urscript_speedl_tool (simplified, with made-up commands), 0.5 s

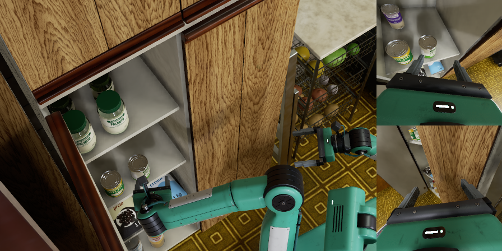R 287 1687 876, -96 29 4, 4 2 100, 110. L -192 1541 696, -10 59 80, 99 0 12, 78. Camera 2418, -5 86 50, 100 5 0

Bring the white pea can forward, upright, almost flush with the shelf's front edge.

halt
